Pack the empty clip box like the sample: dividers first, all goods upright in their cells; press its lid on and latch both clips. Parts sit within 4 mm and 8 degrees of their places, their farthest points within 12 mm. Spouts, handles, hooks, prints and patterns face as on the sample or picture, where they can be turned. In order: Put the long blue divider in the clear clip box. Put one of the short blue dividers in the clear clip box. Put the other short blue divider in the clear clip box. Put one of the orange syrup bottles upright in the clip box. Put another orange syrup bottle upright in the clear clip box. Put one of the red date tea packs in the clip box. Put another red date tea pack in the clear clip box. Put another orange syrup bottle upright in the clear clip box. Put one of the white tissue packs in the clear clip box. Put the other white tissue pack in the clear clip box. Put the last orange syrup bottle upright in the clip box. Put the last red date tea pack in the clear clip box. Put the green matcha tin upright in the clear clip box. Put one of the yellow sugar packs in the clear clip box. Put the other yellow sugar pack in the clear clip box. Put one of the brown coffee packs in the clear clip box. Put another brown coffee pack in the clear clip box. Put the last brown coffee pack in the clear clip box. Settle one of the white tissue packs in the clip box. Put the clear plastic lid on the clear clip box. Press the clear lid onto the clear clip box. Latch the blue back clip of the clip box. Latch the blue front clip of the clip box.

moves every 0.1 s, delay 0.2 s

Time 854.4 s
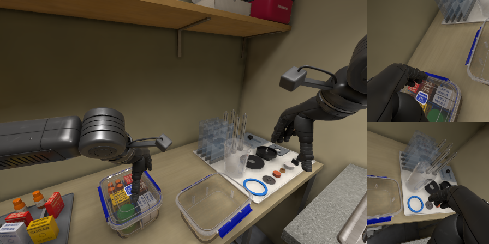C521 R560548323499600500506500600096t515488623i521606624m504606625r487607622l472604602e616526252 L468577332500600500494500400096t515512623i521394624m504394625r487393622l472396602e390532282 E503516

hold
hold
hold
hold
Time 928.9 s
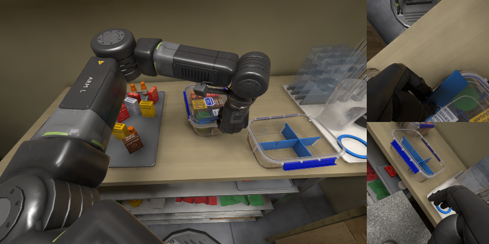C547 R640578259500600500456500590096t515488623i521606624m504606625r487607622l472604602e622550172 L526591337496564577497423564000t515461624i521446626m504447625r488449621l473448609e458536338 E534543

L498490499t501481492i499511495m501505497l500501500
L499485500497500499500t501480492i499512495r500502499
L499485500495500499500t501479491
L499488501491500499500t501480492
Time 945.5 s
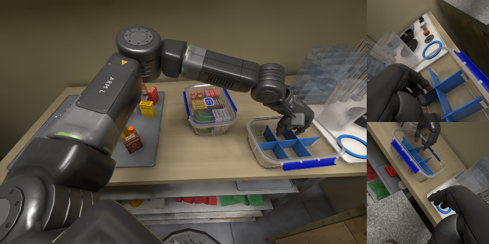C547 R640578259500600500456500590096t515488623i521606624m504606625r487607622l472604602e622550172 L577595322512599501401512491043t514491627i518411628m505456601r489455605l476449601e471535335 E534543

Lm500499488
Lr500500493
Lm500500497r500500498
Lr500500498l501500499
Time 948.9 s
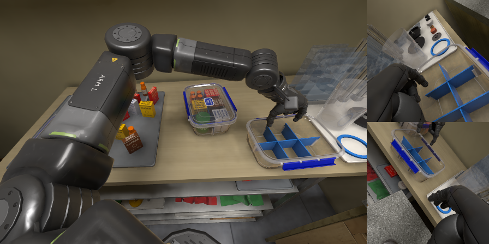C547 R639578259500600500456500590096t515488623i521606624m504606625r487607622l472604602e622550172 L571589334512599502402512487040t515489624i515413626m506456574r490460566l479461560e462534337 E534543

L456500556500492501500t500492500i500512500e465508503
L454497556500491501500t500501500i500505500
L451497554499491501500t501491498i501510498m500500499r500500499l500500499
L450497551499491501500t500500499i500502500m500500501r500501500
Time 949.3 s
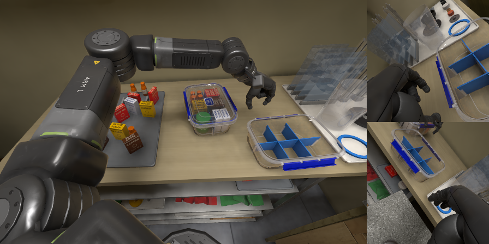C547 R640578259500600500456500590096t515488623i521606624m504606625r487607622l472604602e622550172 L556588355510599502403511477020t515477624i515427625m506456574r490460566l479461560e448536338 E534543

L448498549500491501500t500497500i500504500e471506498
L446498547500491502500t501489498i501512498m500500499r500500499l500500499e471505496
L444498544500491502500t499501501i499501500m501500500r500499500l500500501e472503495
L441498542500491501500t500495499i500506499m500500499l501500500e469505493
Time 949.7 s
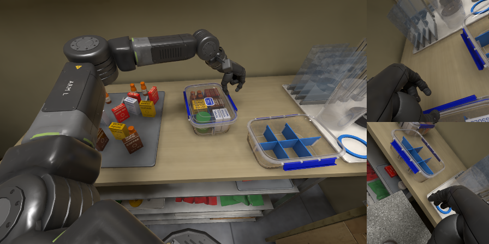C547 R640578259500600500456500590096t515488623i521606624m504606625r487607622l472604602e622550171 L538588374509600503407509465016t515475624i516431625m506457575r490460566l479461559e437539337 E534543

L440499537500491501500t499506501i499494501m500500501r500500501l500500501e470503492
L437499535499491501500
L436499531499491501500
L434499529499491501500
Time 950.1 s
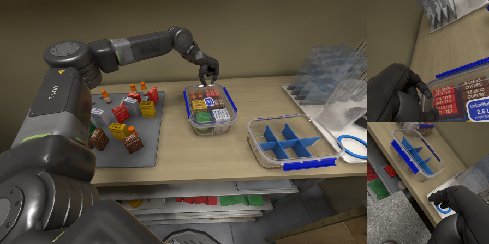C547 R640578259500600500456500590096t515488623i521606624m504606625r487607622l472604602e623550171 L516588390507600503411507454011t515472624i516435625m506457574r490460566l479461560e425541334 E534543

L433499525500491501500
L431499522500490502500e471503486
L431500517500491502500e472501486
L430499514499491501500
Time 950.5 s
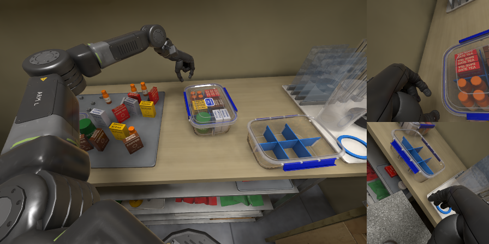C547 R640579259500600500456500590096t515488623i521606624m504606625r487607622l472604602e623550171 L491588401505600503417506444015t515475624i515432625m506456574r490460566l478461560e414544330 E534543

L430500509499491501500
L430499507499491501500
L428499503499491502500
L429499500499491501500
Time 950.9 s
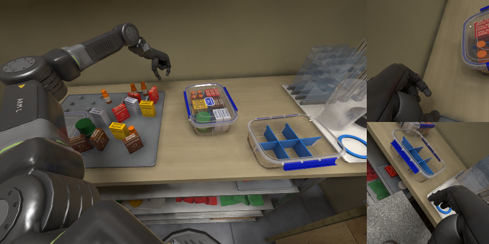C547 R640578259500600500456500590096t515488623i521606624m504606625r487607622l472604602e623550171 L465588406504600502425504434015t515475624i515432625m506456574r490460566l478461560e404545323 E534543

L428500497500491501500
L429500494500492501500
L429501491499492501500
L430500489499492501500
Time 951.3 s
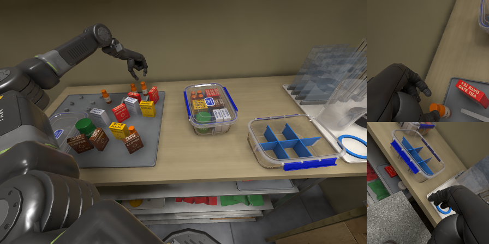C547 R640578259500600500456500590096t515488623i521606624m504606625r487607622l472604602e623550172 L438588407502600502433503426015t515475624i515432625m506456574r490460566l478461560e394548316 E534543

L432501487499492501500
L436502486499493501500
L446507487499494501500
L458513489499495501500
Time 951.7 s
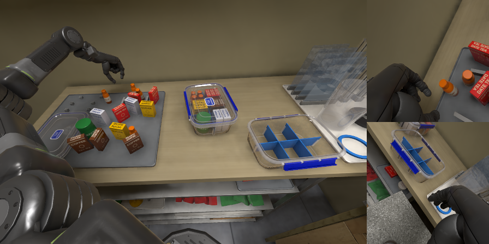C547 R640578259500600500456500590096t515488623i521606624m504606625r487607622l472604602e623550172 L412589403501600501441501420015t515475624i515432625m506456574r490460566l478461560e387551308 E534543

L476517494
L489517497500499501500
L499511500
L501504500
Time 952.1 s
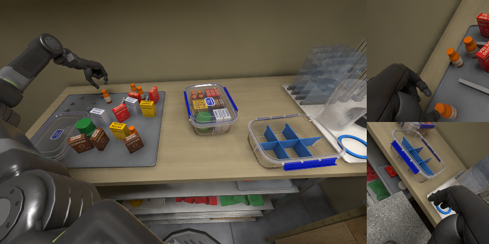C547 R640578259500600500456500590096t515488623i521606624m504606625r487607622l472604602e623550172 L398594399501600500445500416015t515475624i515432625m506456574r490460566l478461560e385552304 E534543

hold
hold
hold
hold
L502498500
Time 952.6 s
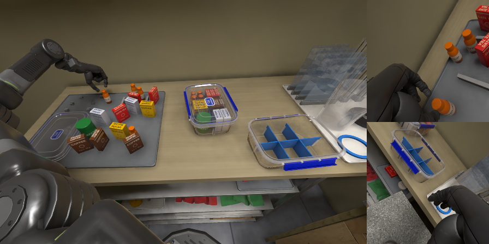C547 R640578259500600500456500590096t515488623i521606624m504606625r487607622l472604602e623550172 L397596400500600500445500416015t515475624i515432625m506456574r490460566l478461560e385552304 E534543

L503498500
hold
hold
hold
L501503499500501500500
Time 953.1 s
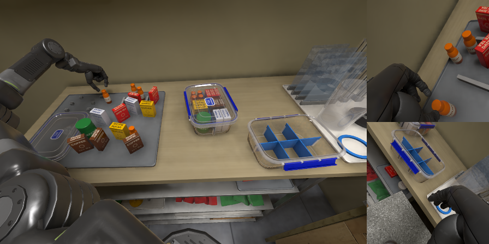C547 R640578259500600500456500590096t515488623i521606624m504606625r487607622l472604602e623550172 L398596400500600500445500416015t515475624i515432625m506456574r490460566l478461560e385552304 E534543

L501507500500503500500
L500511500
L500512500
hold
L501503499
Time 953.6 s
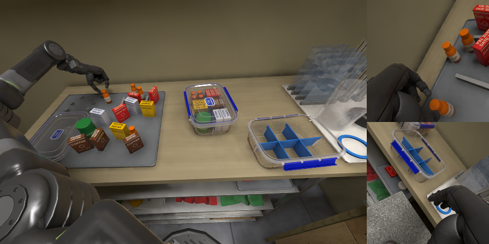C547 R640578259500600500456500590096t515488623i521606624m504606625r487607622l472604602e623550172 L398599400500600500443500418015t515475624i515432625m506456574r490460566l478461560e385552305 E534543

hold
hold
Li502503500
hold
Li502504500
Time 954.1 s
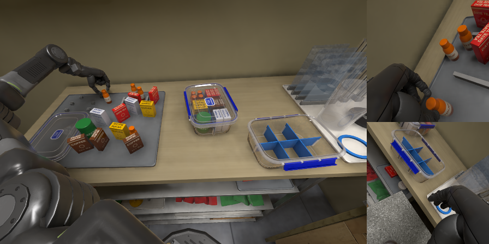C547 R640578259500600500456500590096t515488623i521606624m504606625r487607622l472604602e623550172 L398601400500600500443500418015t515475624i515432625m506456574r490460566l478461560e385552305 E534543

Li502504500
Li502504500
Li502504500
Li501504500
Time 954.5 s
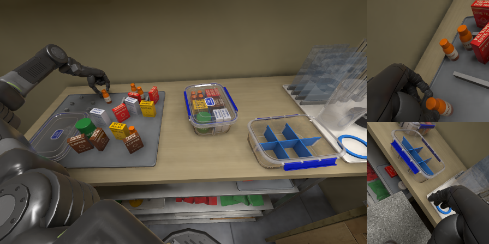C547 R640578259500600500456500590096t515488623i521606624m504606625r487607622l472604602e623550172 L398601400500600500443500418013t515475624i518437625m506456574r490460566l478461560e385552305 E534543

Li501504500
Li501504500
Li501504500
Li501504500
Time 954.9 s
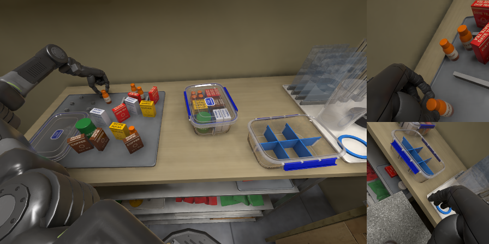C547 R640578259500600500456500590096t515488623i521606624m504606625r487607622l472604602e623550172 L398601400500600500443500418011t515475624i520441625m506456574r490460566l478461560e385552305 E534543

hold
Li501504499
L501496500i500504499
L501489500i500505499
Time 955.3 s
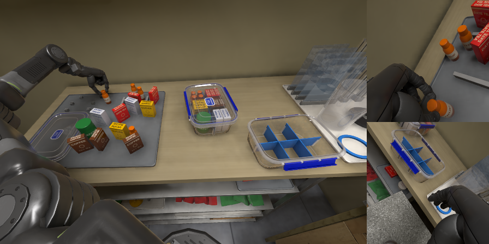C547 R640578259500600500456500590096t515488623i521606624m504606625r487607622l472604602e623550172 L398601400500600500443500418011t515476624i522444626m506456574r490460566l478461560e385552305 E534543

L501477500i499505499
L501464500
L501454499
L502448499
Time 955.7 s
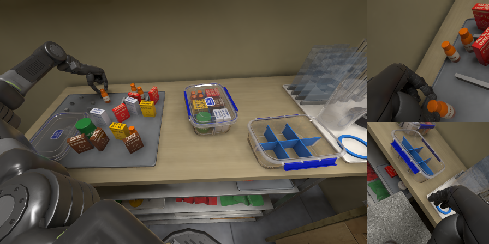C547 R640578259500600500456500590096t515488623i521606624m504606625r487607622l472604602e623550172 L398596400500600500443500418011t514477624i522446626m506456574r490460566l478461560e385552305 E534543

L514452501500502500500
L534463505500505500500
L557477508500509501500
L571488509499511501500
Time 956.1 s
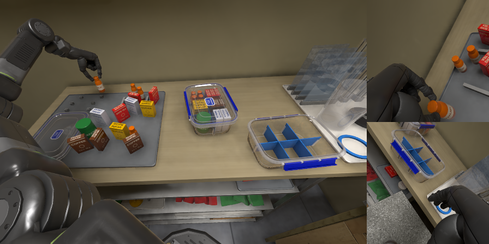C547 R640578259500600500456500590096t515488623i521606624m504606625r487607622l472604602e623550172 L401578400500600500442501419011t514478624i521446626m506456574r490460566l478461560e388549309 E534543

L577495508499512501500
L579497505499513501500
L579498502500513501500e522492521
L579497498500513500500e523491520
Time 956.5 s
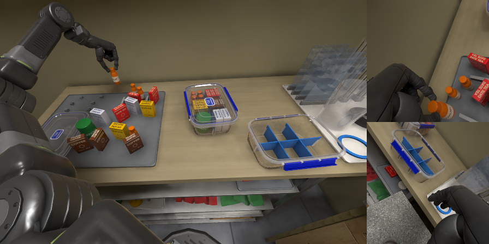C547 R640578259500600500456500590096t515488623i521606624m504606625r487607622l472604602e623550172 L426574403499600500431499428011t514478624i521446626m506456574r490460566l478461560e395547316 E534543

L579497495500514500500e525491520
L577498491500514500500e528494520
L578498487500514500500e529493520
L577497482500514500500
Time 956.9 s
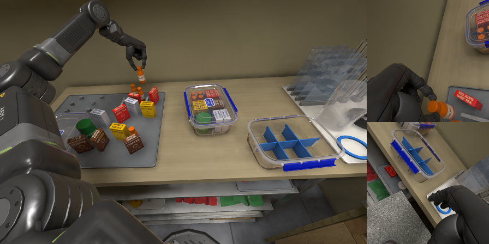C547 R640578259500600500456500590096t515488623i521606624m504606625r487607622l472604602e623550172 L456574402498600500419498441011t514478624i521446626m506456574r490460566l478461560e405544324 E534543

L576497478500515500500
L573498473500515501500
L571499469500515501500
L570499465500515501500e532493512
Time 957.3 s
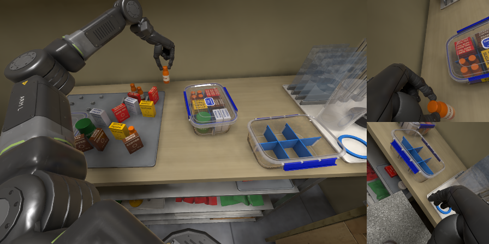C547 R640578259500600500456500590096t515488623i521606624m504606625r487607622l472604602e623550172 L485573395497600500410497457011t514478624i521446626m506456574r490460566l478461560e417542331 E534543

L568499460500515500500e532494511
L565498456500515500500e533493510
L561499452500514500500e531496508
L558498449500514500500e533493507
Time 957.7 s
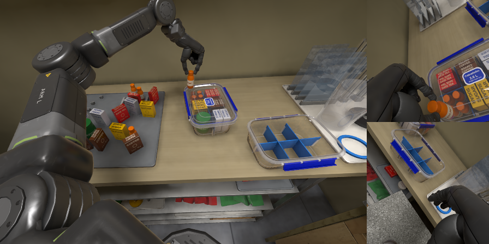C547 R640578259500600500456500590096t515488623i521606624m504606625r487607622l472604602e623550171 L511573382496600501403496476011t514478624i521446626m506456574r490460566l478461560e429540335 E534543

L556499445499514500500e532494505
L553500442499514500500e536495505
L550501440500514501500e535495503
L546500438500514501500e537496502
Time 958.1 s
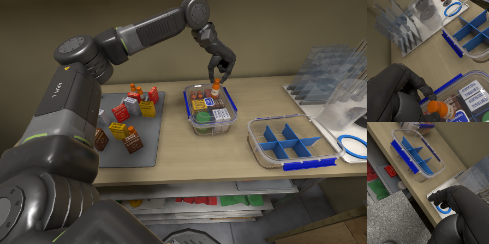C547 R640578259500600500456500590096t515488623i521606624m504606625r487607622l472604602e622550172 L533573363495600501400495494011t514478624i521446626m506456574r490460566l478461560e442538337 E534543

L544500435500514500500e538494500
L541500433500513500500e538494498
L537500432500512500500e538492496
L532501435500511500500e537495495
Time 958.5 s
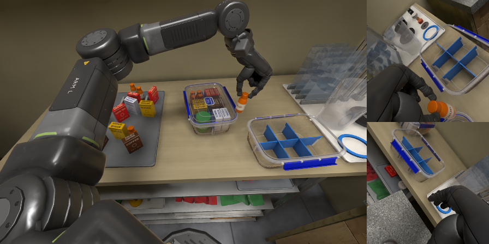C547 R640578259500600500456500590096t515488623i521606624m504606625r487607622l472604602e622549171 L551573339494600502401494512011t514478624i521446626m506456574r490460566l478461560e455535337 E534543

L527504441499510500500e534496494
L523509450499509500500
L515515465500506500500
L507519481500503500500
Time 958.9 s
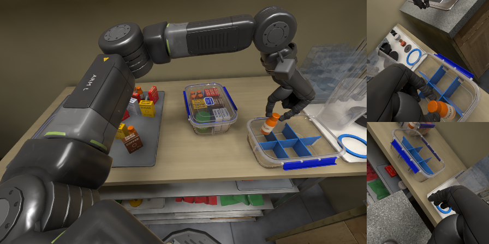C547 R640578259500600500456500590096t515488623i521606624m504606625r487607622l472604602e622550172 L563575315493600503404493526011t514478624i521446626m506456574r490460566l478461560e468533335 E534543

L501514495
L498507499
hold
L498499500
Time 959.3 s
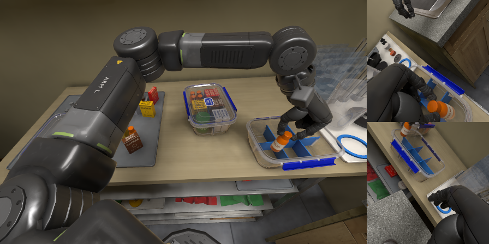C547 R639578259500600500456500590096t515488623i521606624m504606625r487607622l472604602e622550172 L566581309493600503405493530011t514478624i521446626m506456574r490460566l478461560e471536335 E534543

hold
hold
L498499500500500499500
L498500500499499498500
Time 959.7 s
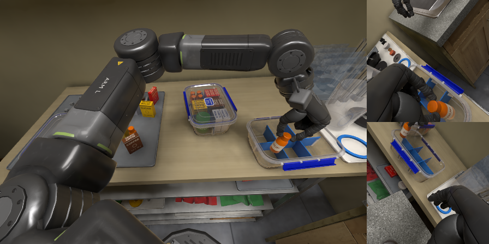C547 R640578259500600500456500590096t515488623i521606624m504606625r487607622l472604602e622550172 L566581309493600503405493530011t514478624i521446626m506456574r490460566l478461560e471536335 E534543

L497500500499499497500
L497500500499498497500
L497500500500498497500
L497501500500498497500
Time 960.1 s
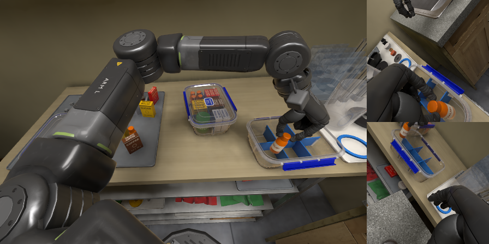C547 R640578259500600500456500590096t515488623i521606624m504606625r487607622l472604602e622550172 L566582309496600502405495529011t514478624i521446626m506456574r490460566l478461560e470537336 E534543

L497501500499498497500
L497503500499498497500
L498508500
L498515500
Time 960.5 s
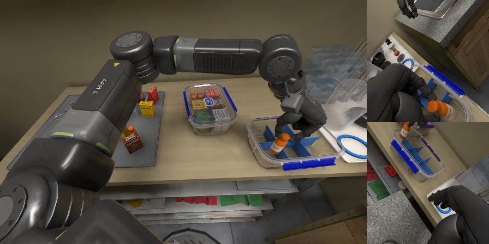C547 R640578259500600500456500590096t515488623i521606624m504606625r487607622l472604602e622550172 L566582309499600501404499527011t514478624i521446626m506456574r490460566l478461560e467538337 E534543

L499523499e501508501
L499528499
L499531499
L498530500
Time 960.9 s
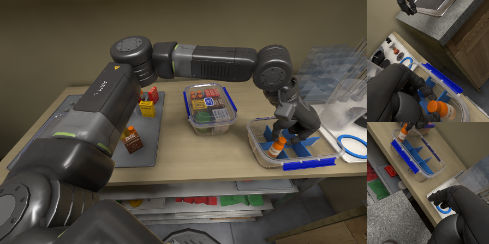C547 R640578259500600500456500590096t515488623i521606624m504606625r487607622l472604602e622550172 L566589309501600501403500526011t514478624i521446626m506456574r490460566l478461560e467541337 E534543

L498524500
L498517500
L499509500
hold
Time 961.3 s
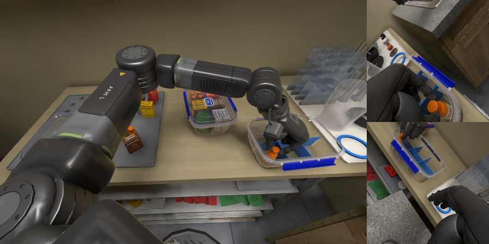C547 R640578259500600500456500590096t515488623i521606624m504606625r487607622l472604602e622550172 L565600309501600501403500526011t514478624i521446626m506456574r490460566l478461560e467547338 E534543

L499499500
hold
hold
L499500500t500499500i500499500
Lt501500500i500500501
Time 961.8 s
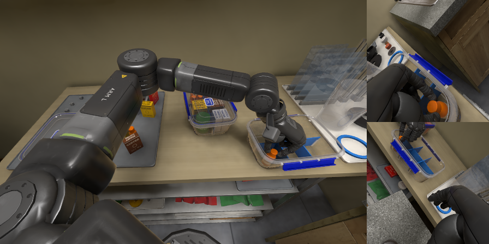C547 R640578259500600500456500590096t515488623i521606624m504606625r487607622l472604602e622550172 L566602309501600501403500526011t514478624i521446626m506456574r490460566l478461560e467547338 E534543

Lt500501500i500499500
Lt500502500i500499499
Lt500503500i500499499
L499497500t500503500i500496499
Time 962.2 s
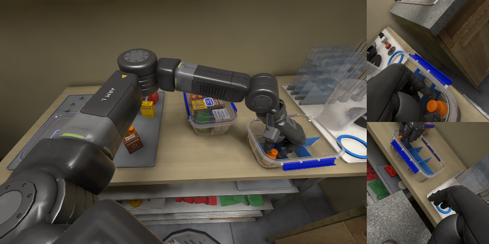C547 R640578259500600500456500590096t515488623i521606624m504606625r487607622l472604602e622550172 L566602309500600501403500526013t514479624i521445627m506456574r490460566l478461560e467547338 E534543

L498492499t500503500i498488500
L498484500t501500500i498488500
L496471502500499500500t500497500i496491500e495484500
L490464506500498500500t501496500e490480500
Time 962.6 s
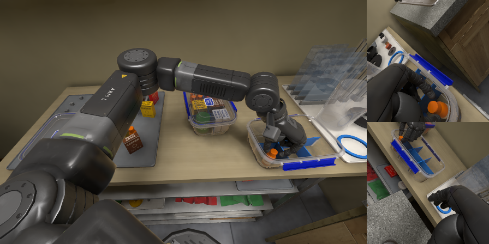C547 R640578259500600500456500590096t515488623i521606624m504606625r487607622l472604602e622550172 L565600309501600501403500526021t514482624i520435626m506456574r490460566l478461560e467546338 E534543

L474469518500493500500t500495500i497499500e472482502
L457482530500488500500t500495500i497500500e451491504
L445493540499484500500e440497502
L441497543499483500500
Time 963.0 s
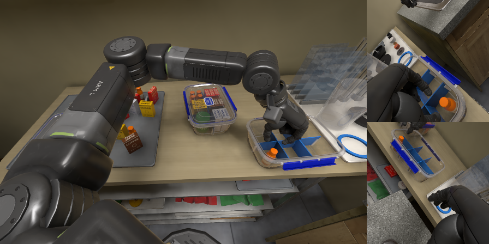C547 R639578259500600500456500590096t515488623i521606624m504606625r487607622l472604602e622550172 L557589315501600501402500518017t515477624i516432626m506456574r490460566l478461560e457540338 E534543

L441497543500483500500
L441499542500483500500
L442498541500483500500
L442498542500483501500e444503483
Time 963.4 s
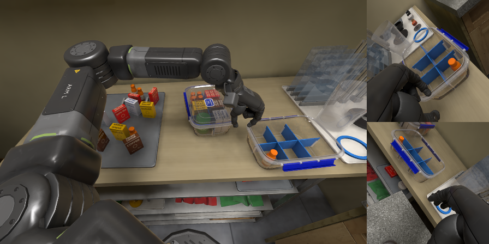C547 R640579259500600500456500590096t515488623i521606624m504606625r487607622l472604602e623550172 L536589331501600501400501496015t515474624i515432626m506457574r490460566l478461560e434542337 E534543

L441498542500483501500
L441498542500484501500
L442498542500484500500
L442499542500483500500
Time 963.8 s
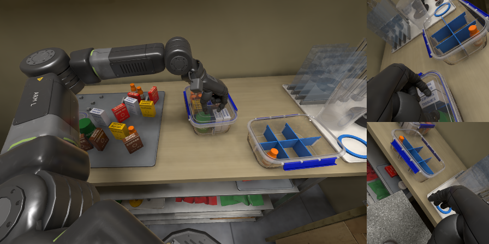C547 R640578259500600500456500590096t515488623i521606624m504606625r487607622l472604602e623550172 L515587347500600501403501474015t515474624i515432626m506457574r490460566l478461560e413543330 E534543

L441499543500483500500
L442499542500483500500
L442500543500483501500
L442500543500483501500
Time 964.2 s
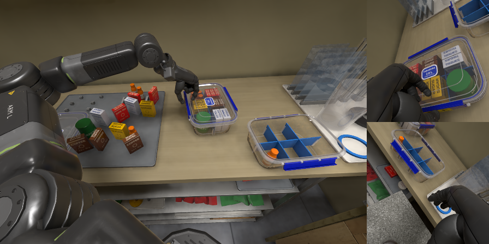C547 R640578259500600500456500590096t515488623i521606624m504606625r487607622l472604602e623550172 L493587363501600501411501454015t515474624i515432626m506457574r490460566l478461560e400547321 E534543

L442499543500483501500
L442500542500483500500
L442501542500483500500
L442501542501483500500
